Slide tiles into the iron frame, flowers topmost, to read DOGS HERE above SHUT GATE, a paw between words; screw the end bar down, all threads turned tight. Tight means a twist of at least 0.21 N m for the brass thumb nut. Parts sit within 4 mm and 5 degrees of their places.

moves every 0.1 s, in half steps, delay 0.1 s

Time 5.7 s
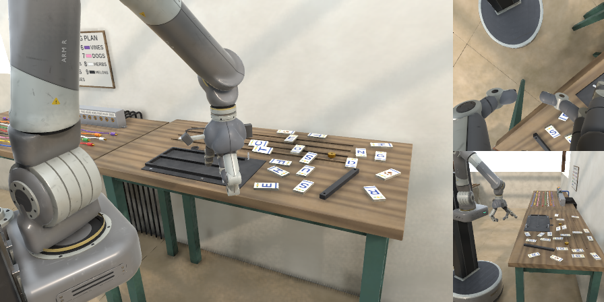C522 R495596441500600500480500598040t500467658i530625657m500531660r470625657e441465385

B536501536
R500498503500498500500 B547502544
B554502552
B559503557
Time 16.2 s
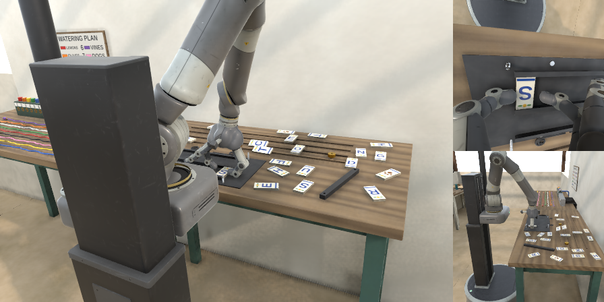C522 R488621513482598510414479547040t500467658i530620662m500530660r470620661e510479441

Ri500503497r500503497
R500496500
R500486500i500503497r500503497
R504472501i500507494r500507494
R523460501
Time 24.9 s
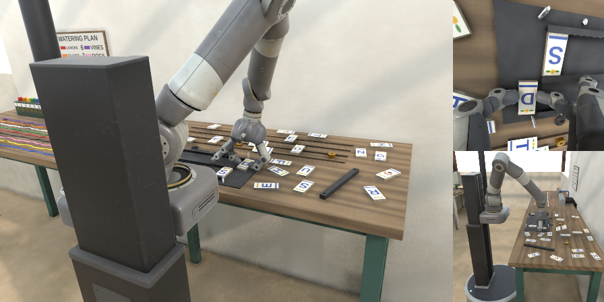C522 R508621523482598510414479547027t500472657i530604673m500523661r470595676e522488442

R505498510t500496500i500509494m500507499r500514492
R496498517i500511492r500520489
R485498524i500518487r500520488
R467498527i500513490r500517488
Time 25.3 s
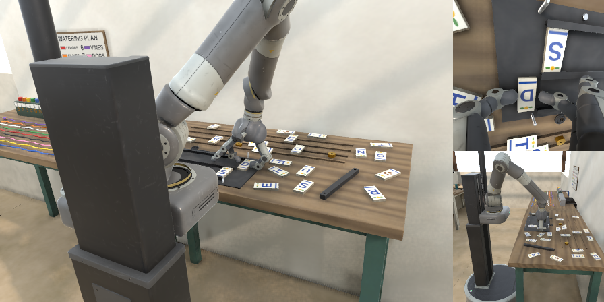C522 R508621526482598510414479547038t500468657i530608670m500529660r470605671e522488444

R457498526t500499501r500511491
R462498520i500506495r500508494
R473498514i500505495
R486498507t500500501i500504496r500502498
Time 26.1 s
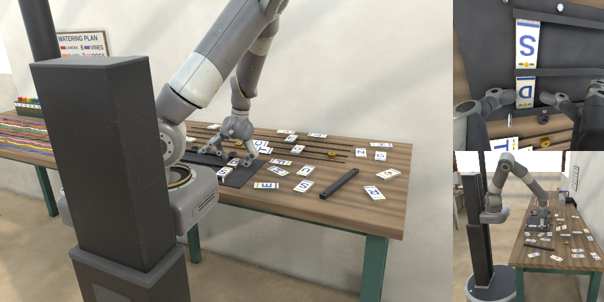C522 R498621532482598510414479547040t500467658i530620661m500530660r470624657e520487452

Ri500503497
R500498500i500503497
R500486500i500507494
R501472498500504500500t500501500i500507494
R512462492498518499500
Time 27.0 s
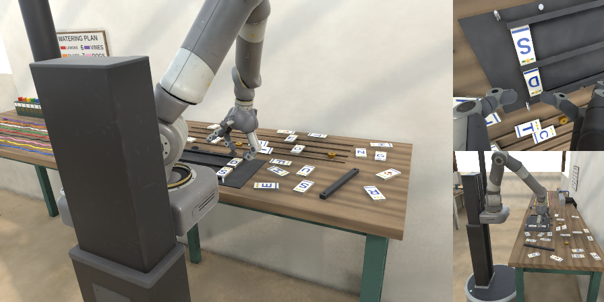C522 R505612528489598514439482577040t500467658i530625657m500531660r470624657e510479445

R565492464493602496500
R565496464491604498500
R565500464492604501500e469488518
R565502464493604502500e486496517
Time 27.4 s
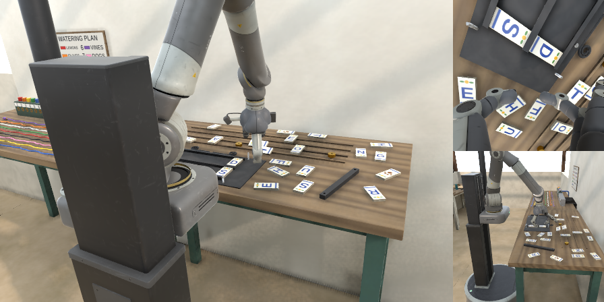C522 R520611519501599513512487598040t500467658i530625657m500531660r470624657e495471446

R565506464493600502500e499502520
R554516470493586502500e513508522
R542526478496566502500
R526526488497538500500
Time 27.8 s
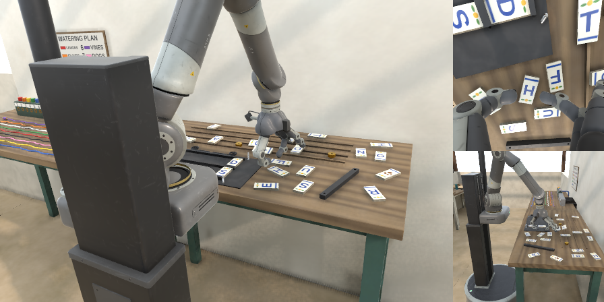C522 R533614512505600506574493566040t500467658i530625657m500531660r470624657e495472450

R508522494498514499500
R498512499
hold
R500498500
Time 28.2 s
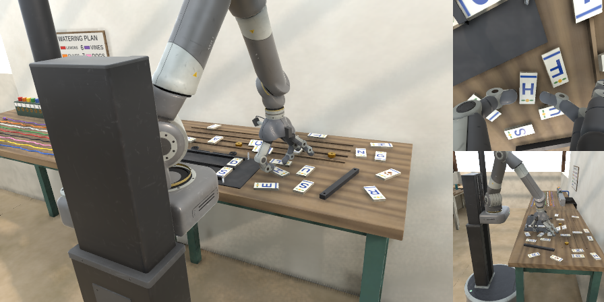C522 R535618511506600504582493557040t500467658i530625657m500531660r470624657e498474452

R500498500500500500500
R500498500
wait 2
R500508500
R500520500
R500524500
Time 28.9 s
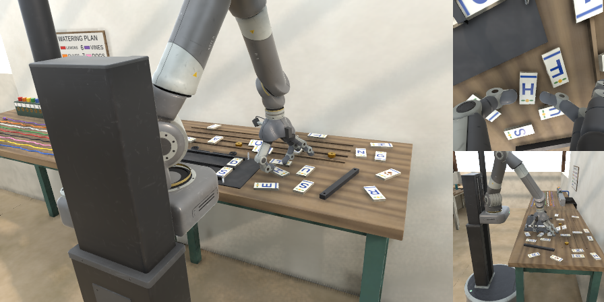C522 R535619511506600504582493557040t500467658i530625657m500531660r470624657e499474453

R500520500
R500510500
R498502499
Rt500499500
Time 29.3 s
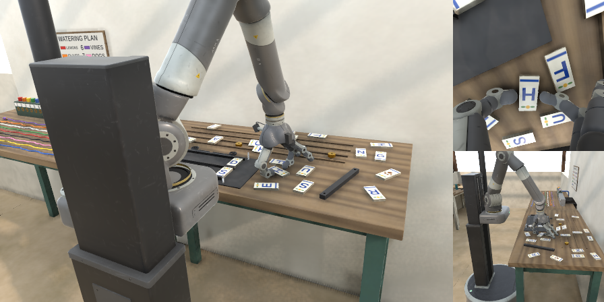C522 R535623511505600504582493557039t500468658i530625657m500531660r470624657e502476455

hold
hold
R500500500t500504501m500495500
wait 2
Rt500503500m500495500
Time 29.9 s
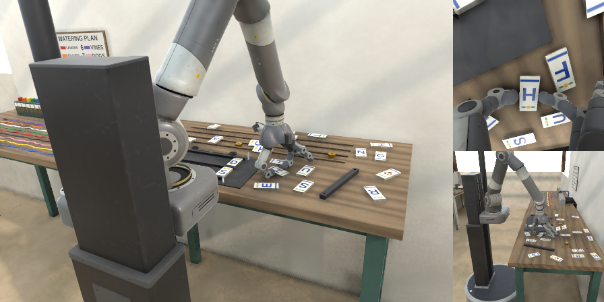C522 R535623511505600504582493557033t500471657i530625657m500527660r470624657e502476455

Rt500503500m500495500
Rm500495500
Rt500499500m500498499r500499501
Rt500501499i500497503m500496497r500496504
R500496500i500493506r500494505
R500486500t500503499i500492507m500495498r500492506
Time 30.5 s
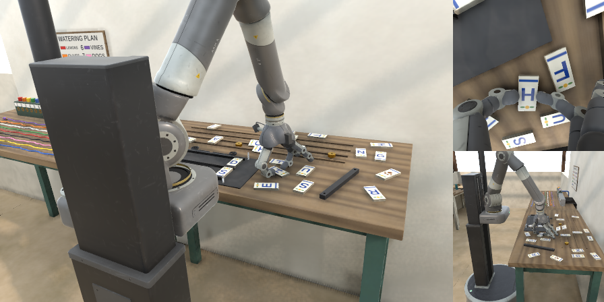C522 R535623511506600504582493557029t500471657i530623658m500523659r470623658e502476455

R498468499500496500500i500492506m500496500r500492506
R496448499500492500500i500493505r500492506
R483444499501474498500t500504499i500493505m500495499r500492505
R466454497503444497500i500492505r500492505
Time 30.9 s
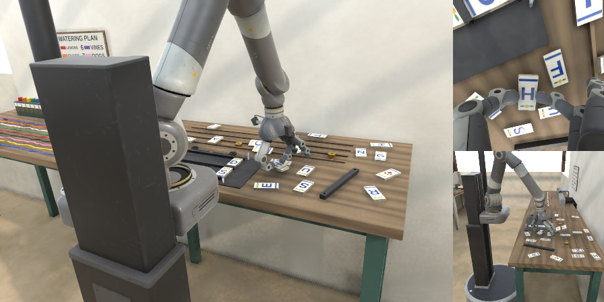C522 R535615511506600505578493562027t500472657i530614666m500522660r470613666e497473452

R453470494503424497500t500505499i500492505m500494498r500492505e466482463
R447484494504414498500i500492505r500492505
R446492493506410500500i500492505r500492504
R446496493507410501500i500493504r500492504
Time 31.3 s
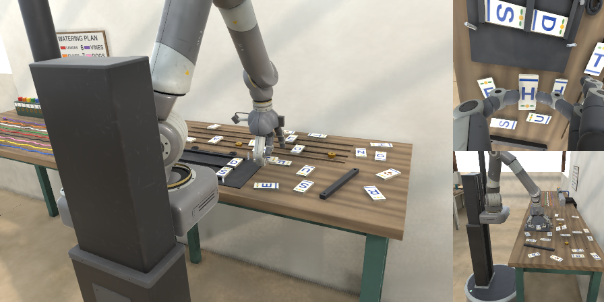C522 R524610510504599510530489595027t500473658i530605672m500523660r470604672e489469445

R447498494507410501500m500493497r500493504e514504462
R444500495506406502500
R440504493506398505500
R439510495506398505500i500498501r500498501
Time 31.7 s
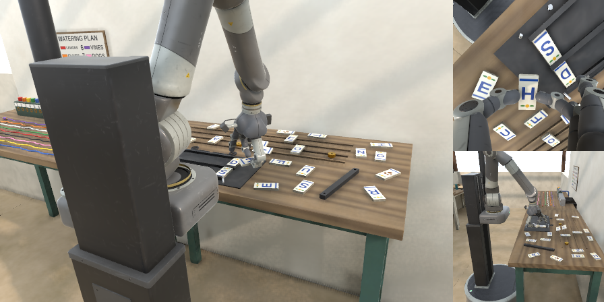C522 R511610508494599514460484590027t500473658i530599675m500523661r470596676e490469437

R447518497505408507500
R462530499503432505500
R477542499502462504500
R487538500500484503500
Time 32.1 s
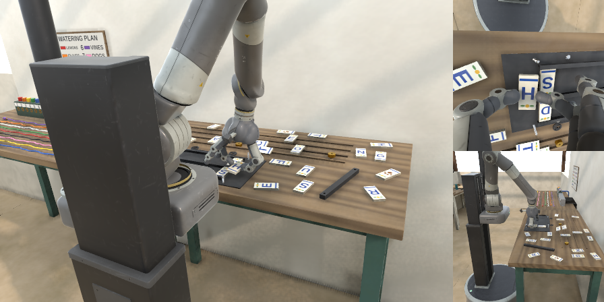C522 R500616508483598510416480550027t500473658i530598675m500523661r470595676e504476432

R497522500500496500500
R500510500
hold
hold
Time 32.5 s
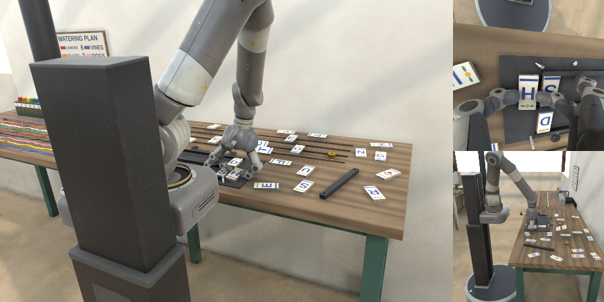C522 R499621508482598510414479546027t500473658i530598675m500523661r470595676e510479435

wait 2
R498498499t500503499m500495498
R497498500t500501500m500498500
R496498502t500499500m500501500
R493498505t500497500m500503500
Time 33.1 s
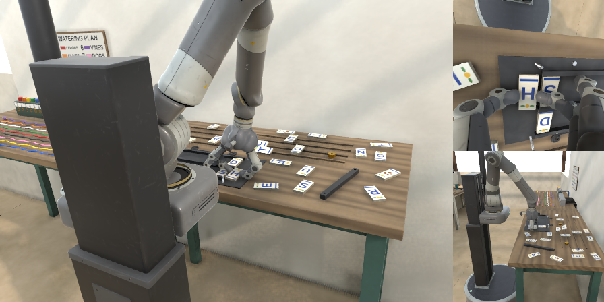C522 R499621508482598510414479547027t500473658i530598675m500523661r470595676e510479435

R485498508t500496500m500504500
R477498512t500495500i500502499m500506500r500502499
R466498518t500495501i500514492m500506500r500511494
R458498522t500496501i500516490r500520488
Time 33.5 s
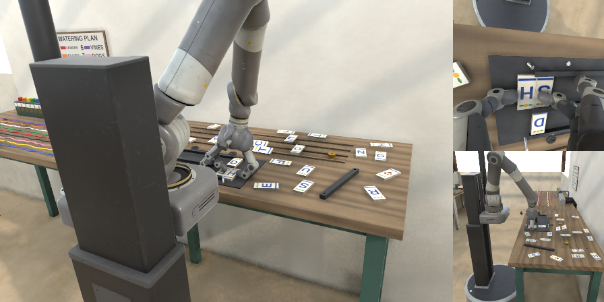C522 R495621510482598510414479547035t500469658i530598675m500528661r470596676e509478438

R463498519t500496500i500516490m500502499r500523486
R476498513i500513490r500519487
R489498507i500511491r500511491
Ri500506495r500505495
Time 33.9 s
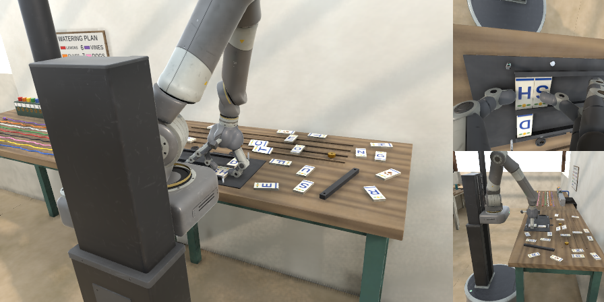C522 R488621514482598510414480547042t500465658i530618663m500530660r470621660e507477443

R500498500i500509492r500505496
Ri500508493r500505496
Rt500501500i500504496
Rr500504497
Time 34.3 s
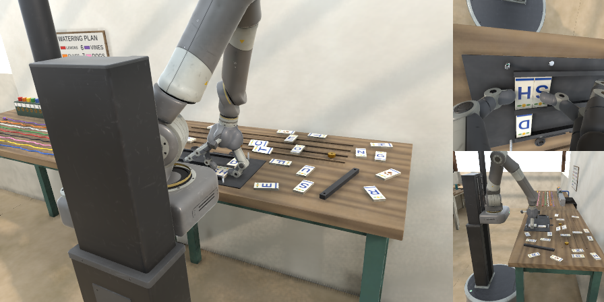C522 R488621514482598510414479547042t500465658i530624658m500530660r470622659e507477443

R500496500
R500486500t500501501
R504472501
R524460499501502498500t500501500
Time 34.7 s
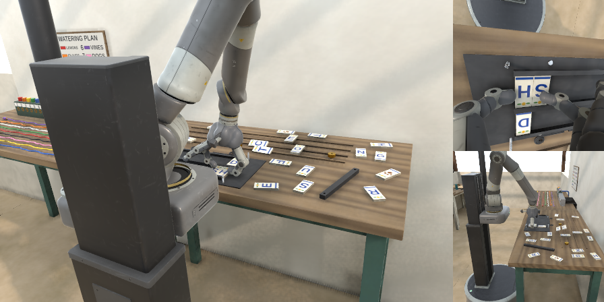C522 R488619514482598510414479547041t500466658i530625657m500530660r470624658e507477442

R548456496503504497500t500502500
R579464494504506495500
R606476493505508491500
R620486492506508490500
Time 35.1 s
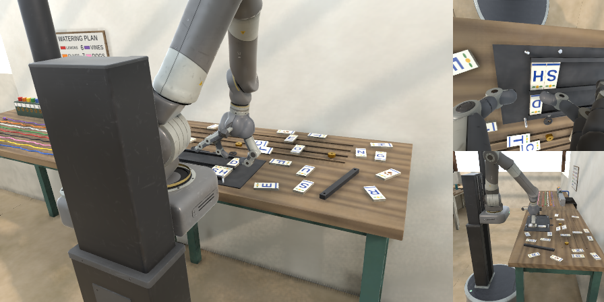C522 R502611513486598513415481549040t500467658i530625657m500530660r470624658e503475434

R623490492506508490500e522516471
R624494493506510490500e529520478
R624502493505510488500
R623508492505510488500
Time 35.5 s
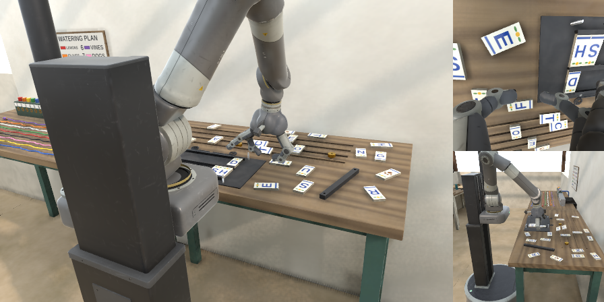C522 R529609511494598519417484554040t500467658i530625657m500530660r470624658e508478427

R619512493505508488500
R605520494505508488500
R582526496503506490500
R548526499502504494500
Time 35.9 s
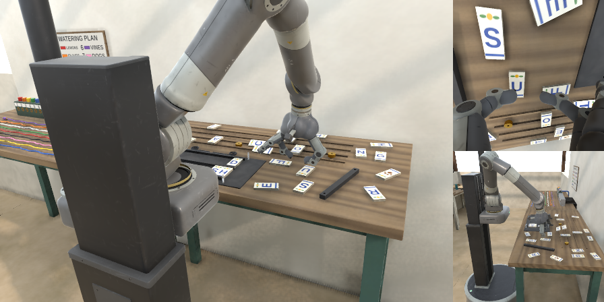C522 R554613509502598522420488559040t500467658i530625657m500530660r470624658e516484425

R520522498
R506514500
R500502500500500497500
hold
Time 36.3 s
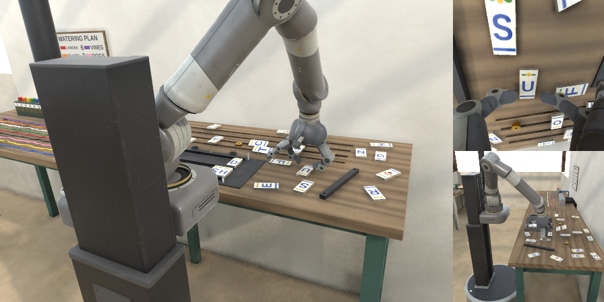C522 R559618509504597523420489559040t500467658i530625657m500530660r470624658e520487426

hold
hold
R500510500
R500520500
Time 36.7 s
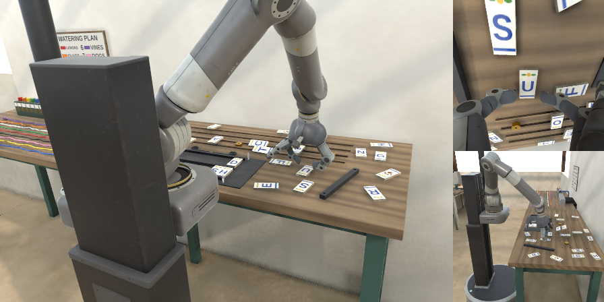C522 R559618509504597523420490559040t500467658i530625657m500530660r470624658e520487426

R500524500
R499520502
R499512502
hold
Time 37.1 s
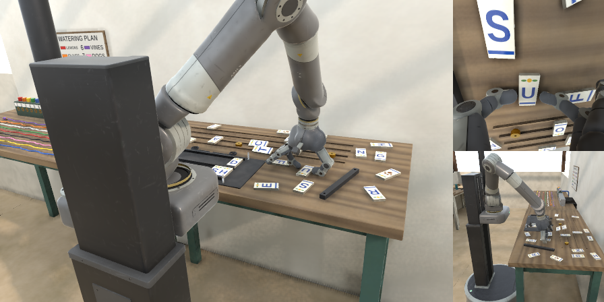C522 R559623509504597523420490559039t500468658i530625657m500530660r470624658e522489428

hold
Rt500499501
hold
Rt500498501
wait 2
Rt500504501m500495500
hold
Rm500495500
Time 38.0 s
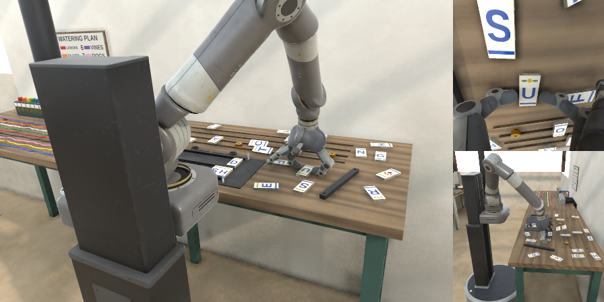C522 R559623509505597522420490559038t500468657i530625657m500530660r470624658e522489429

Rt500503500m500495500
Rt500503500m500495500
Rm500495500
Rt500498501m500499500
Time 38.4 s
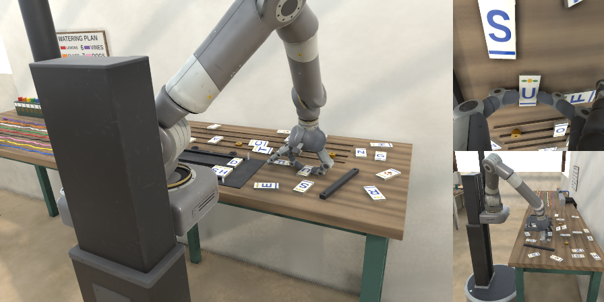C522 R559623509505597522420490559028t500472657i530625657m500524660r470624658e522489429

Rt500500499i500498502m500497499r500499500
Rt500501499i500493506m500495497r500496504
Rm500496498r500494505
R498494499t500503500i500492506m500495498r500494504
R498486499i500492506r500495504
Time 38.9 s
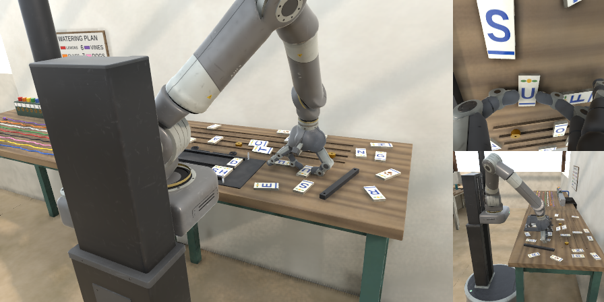C522 R559623509505597522420490559027t500472657i530620661m500523660r470619662e522489429

R498468499500504500500i500492506m500495498r500493505
R494450498500510500500i500492505m500496499r500492505
R480446493502528501500t500502499i500492505m500497499r500496502
R462456483502556501500i500496502r500498501
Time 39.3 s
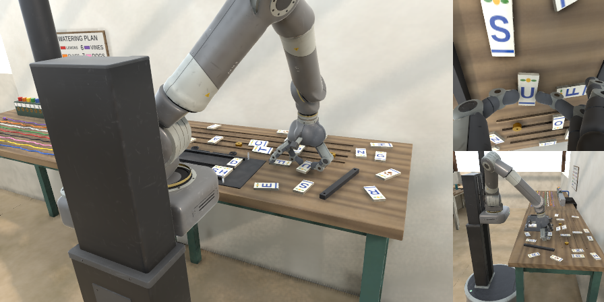C522 R558617509505597522422490562027t500472658i530611667m500522660r470611668e518485427

R452470480502574501500t500503499m500496499r500498501e409440536
R449484480503578503500i500499501r500496502
R452492480503578503500t500504498i500497502m500495498r500494503
R452494480502576501500i500494504m500494497r500493504
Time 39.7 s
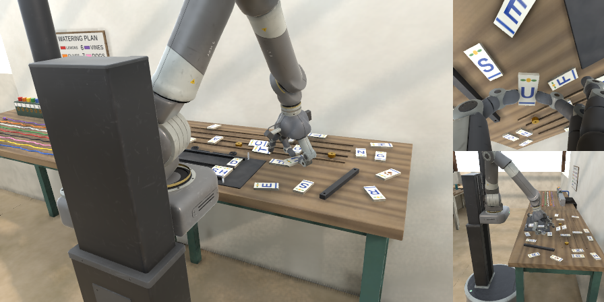C522 R549610505515597519463488592027t500472658i530607670m500522660r470608669e499473434

R450492481502574501500i500492504r500493504
R453492481503572500500i500493504r500494504
R456494481501570498500i500494503r500494503
R457496482500570500500
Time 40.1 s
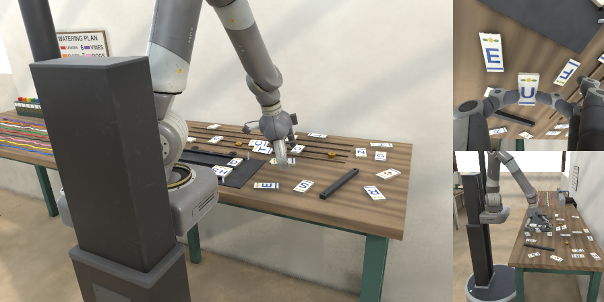C522 R538609500523597510519485597027t500472658i530600674m500522660r470600674e481466444

R459498483500568500500
R457498482501570498500i500498501r500498501
R453500481501574498500
R452502483501578498500
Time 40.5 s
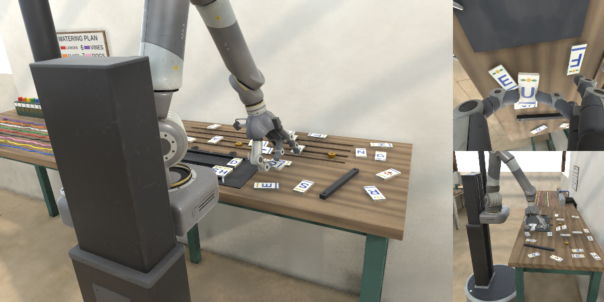C522 R529609496526596497566484573027t500472658i530596676m500522660r470596676e474465447

R450504481501584498500
R446506477500590497500
R444506479500594497500
R448504484500594497500e524506512
